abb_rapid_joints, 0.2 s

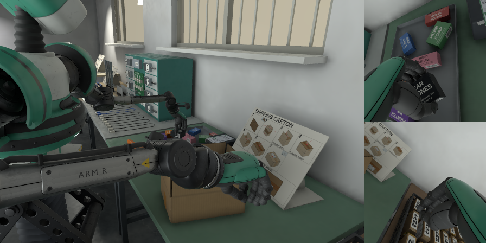R joints 33 92 -39 124 67 -20 22, 489 -272 290, 38 19 -91, 82 39 42, 0, tips 13 43 122, 22 50 125, 3 51 126, -13 51 122, -27 53 109. L joints 13 57 -1 72 39 -67 39, 449 613 83, -11 -13 -99, -64 -75 17, 50, tips 16 -15 124, 21 -80 126, 4 -79 125, -13 -78 121, -28 -76 109. Torso joints 327. Base. Camera 323 -665 574, 10 94 -31, 99 -11 1
T_ROB_R: MoveAbsJ [32.9,92.1,-39.4,123.9,67.3,-20.4,21.7], vmax, fine, tool0;
T_ROB_R: g_MoveTo 0.0;
T_ROB_R: Set_thumb [12.9,43.1,122.5];
T_ROB_R: Set_index [22.5,49.9,125.3];
T_ROB_R: Set_middle [3.2,50.5,125.6];
T_ROB_R: Set_ring [-12.7,50.6,121.8];
T_ROB_R: Set_little [-27.5,53.2,109.3];
T_ROB_L: MoveAbsJ [12.7,56.6,-1.0,72.2,38.7,-67.4,39.1], vmax, fine, tool0;
T_ROB_L: g_MoveTo 49.6;
T_ROB_L: Set_thumb [15.8,-14.8,124.4];
T_ROB_L: Set_index [21.1,-79.6,125.5];
T_ROB_L: Set_middle [3.7,-79.2,125.2];
T_ROB_L: Set_ring [-12.6,-78.4,121.4];
T_ROB_L: Set_little [-27.5,-75.7,109.3];
Set_torso [326.7];
Set_base [0.0,0.0,0.0];

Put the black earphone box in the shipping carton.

T_ROB_R: MoveAbsJ [32.9,92.0,-39.4,123.8,67.3,-20.5,21.6], vmax, fine, tool0;
T_ROB_R: Set_thumb [13.7,45.0,122.7];
T_ROB_R: Set_index [21.9,47.6,124.5];
T_ROB_R: Set_middle [3.5,48.6,124.6];
T_ROB_R: Set_ring [-12.1,50.7,121.1];
T_ROB_R: Set_little [-27.4,53.2,109.3];
T_ROB_L: MoveAbsJ [10.4,59.4,-0.1,80.2,44.5,-70.4,31.0], vmax, fine, tool0;
T_ROB_L: g_MoveTo 35.0;
T_ROB_L: Set_thumb [15.9,-32.2,122.2];
T_ROB_L: Set_index [21.1,-70.0,124.6];
T_ROB_L: Set_middle [3.9,-73.7,124.3];
T_ROB_L: Set_ring [-12.5,-76.0,121.0];
T_ROB_L: Set_little [-27.5,-75.1,109.3];
